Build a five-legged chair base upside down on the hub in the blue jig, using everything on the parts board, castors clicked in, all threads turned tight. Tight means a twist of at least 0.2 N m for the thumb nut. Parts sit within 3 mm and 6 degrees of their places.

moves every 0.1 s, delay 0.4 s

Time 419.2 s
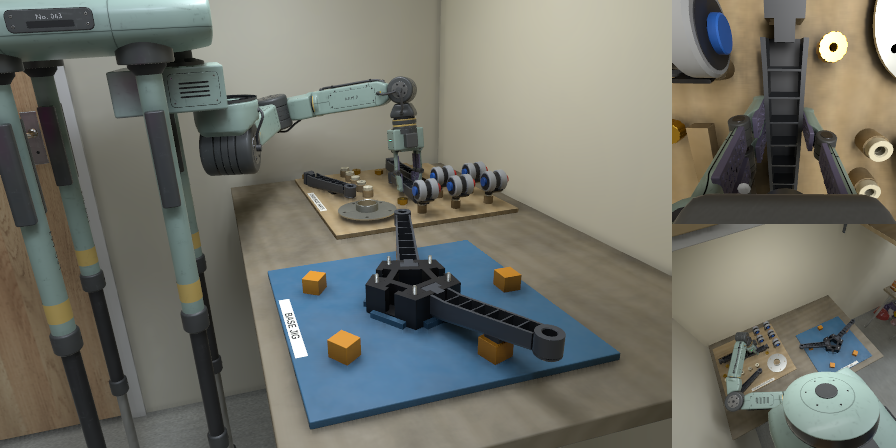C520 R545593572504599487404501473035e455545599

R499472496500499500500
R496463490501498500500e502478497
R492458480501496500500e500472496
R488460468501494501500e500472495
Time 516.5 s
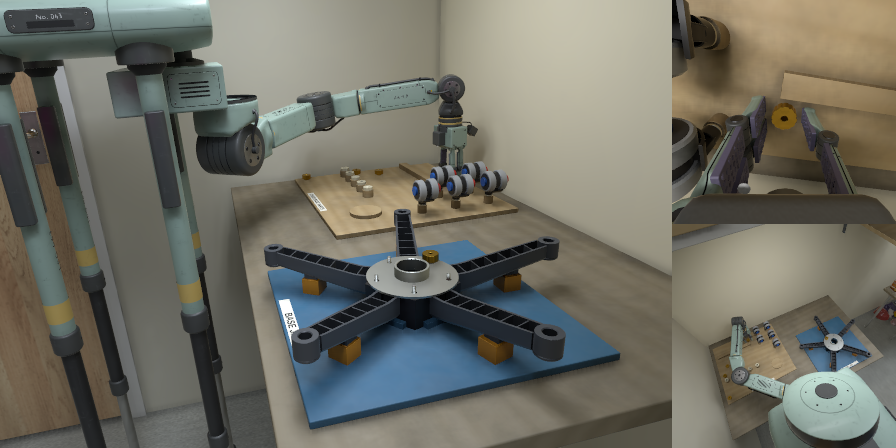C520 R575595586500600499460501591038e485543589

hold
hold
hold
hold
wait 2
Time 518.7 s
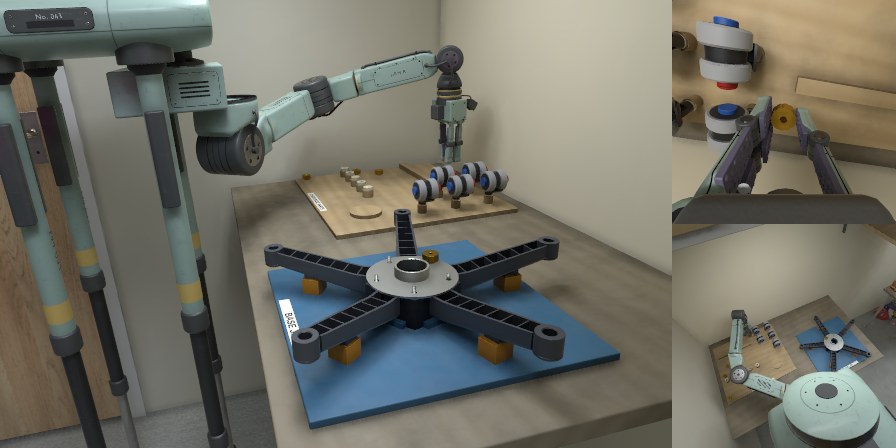C520 R572574577501600500458500591025e484533588

R475496437499496501500e506492494
R476497437499496501500e510489491
R476498437499496500500e514489488
R476499437499496500500e517488485
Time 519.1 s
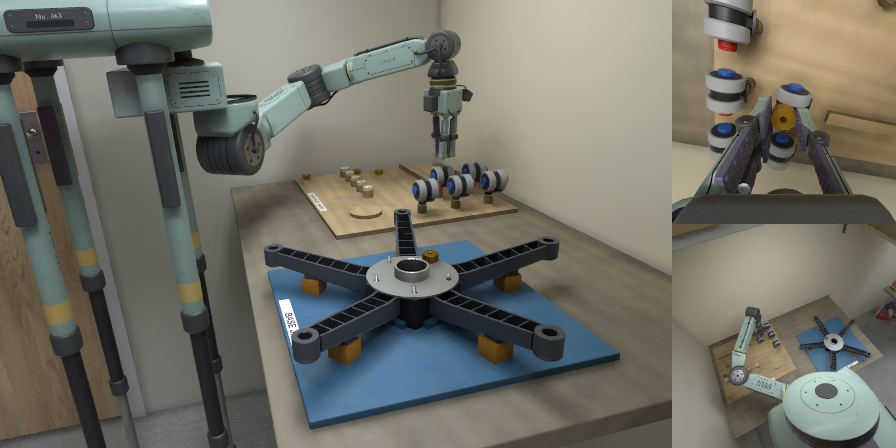C520 R563567552501600500454500589025e482527587

R476501435499496501500e521487482
R477502436499496501500e524487478
R476503437499497500500e525487474
R475503436499497500500e532498471
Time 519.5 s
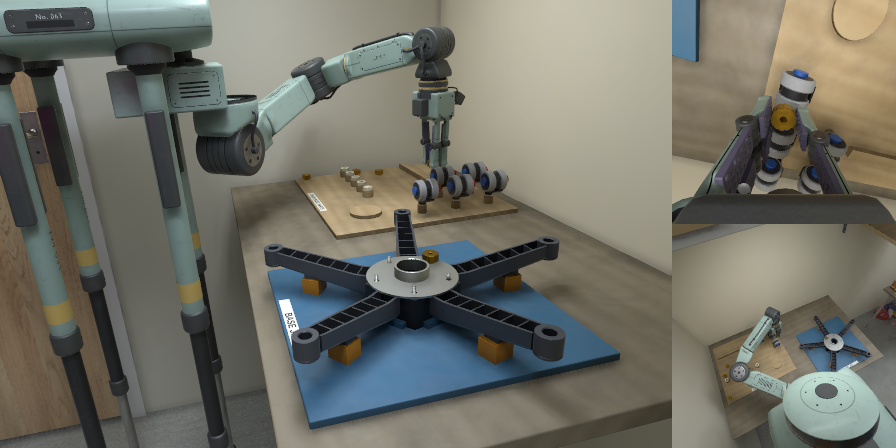C520 R552565525501600501448500586025e486522584

R476503436499496500500e537503466
R477505438499496501500e536501462
R476505436499496501500e538505455
R476506438499496500500
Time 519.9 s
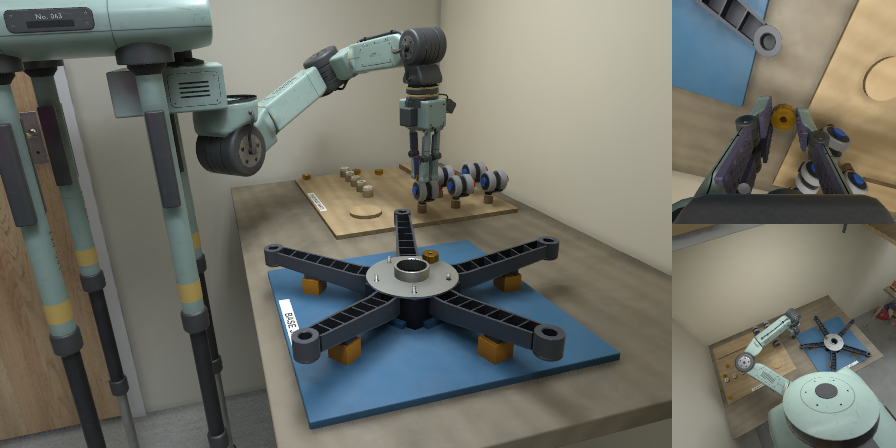C520 R542566497501600501444500583025e496516574

R476507438499496500500e530503447
R475506436499496500500e529507441
R476507436499497500500e523503439
R478507441499497500500e514497442
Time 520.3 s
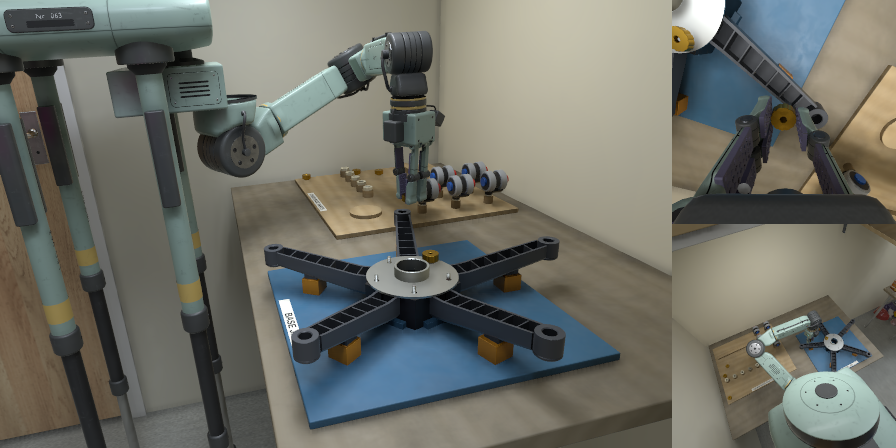C520 R531568469500600500439500579025e512517557

R480506447499497500500e512506446
R485505460499497500500e510515457
R491504474
R495502485
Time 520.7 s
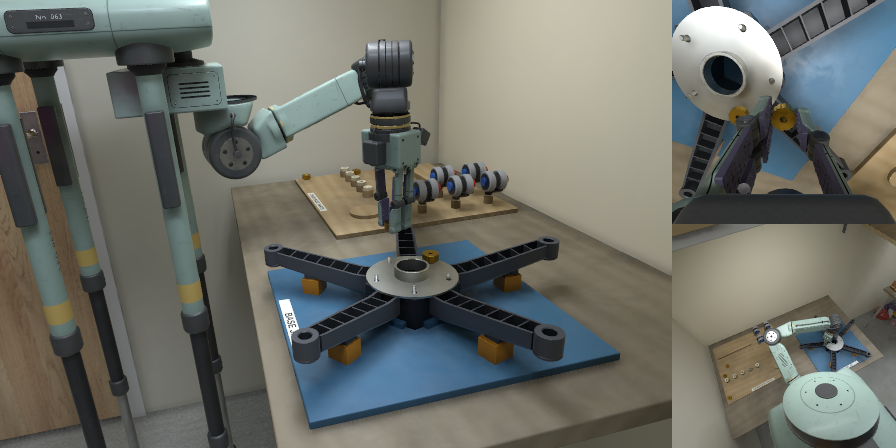C520 R521571441500600500434500576025e525518531

hold
hold
hold
hold
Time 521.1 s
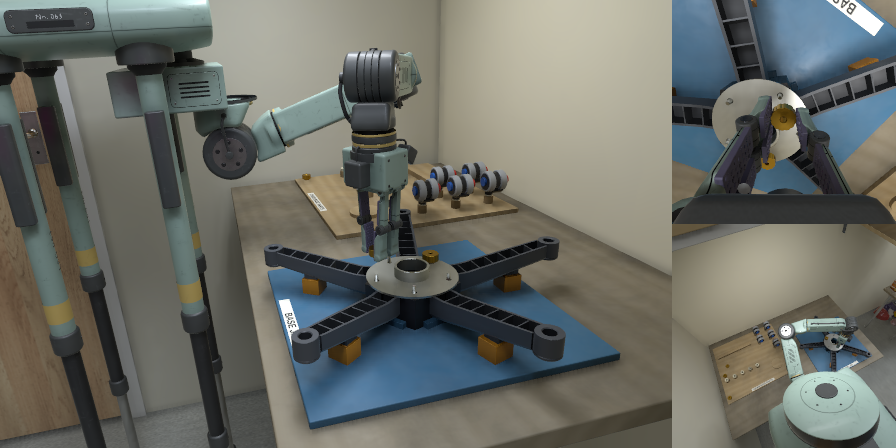C520 R514573423500600500431500573025e529521512

R500501500
R500503501
R500505501
R500507500
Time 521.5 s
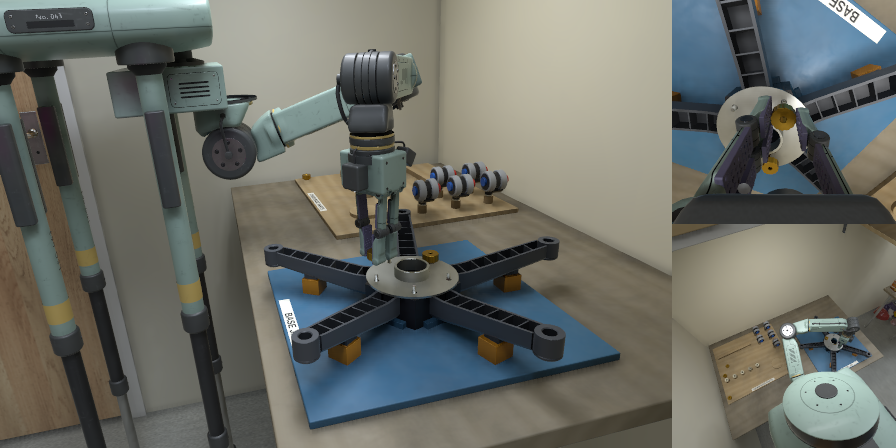C520 R513573422500600500432500573025e529521511

R500508500
R500509500
R500509500
R500509500
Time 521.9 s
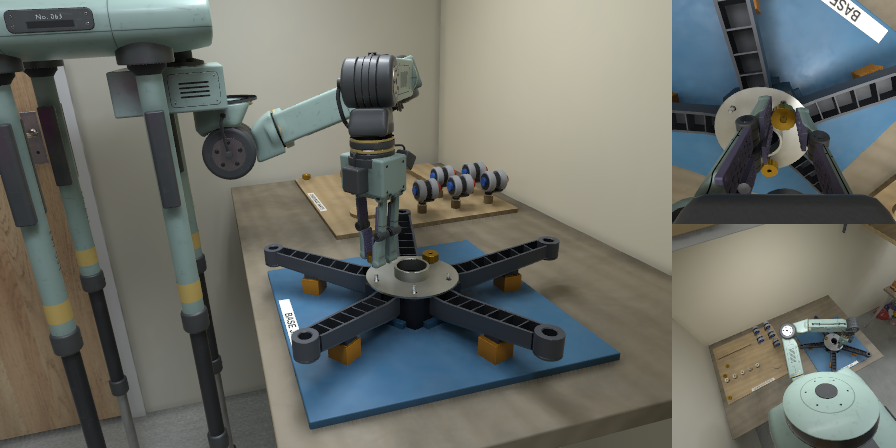C520 R513575422500600500432500573025e529522511

R500507500
R501505500
R501503500
hold
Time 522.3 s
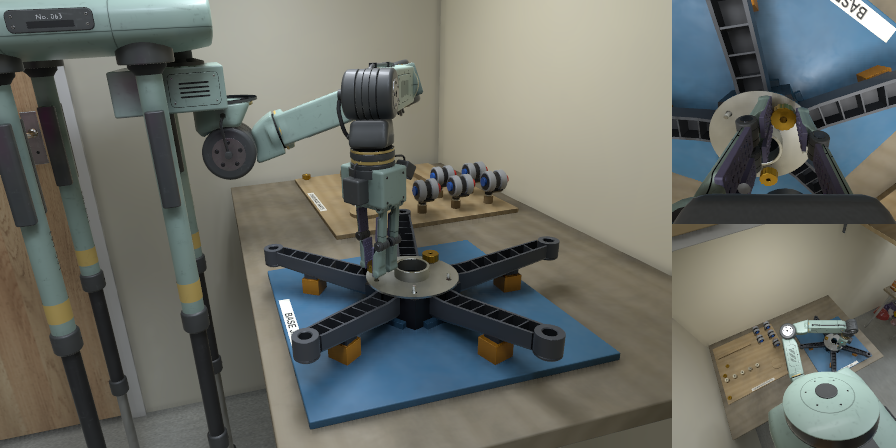C520 R513579422500600500432500573025e530524511

R500500500
hold
R500499500500502499506
R501499500500511499500
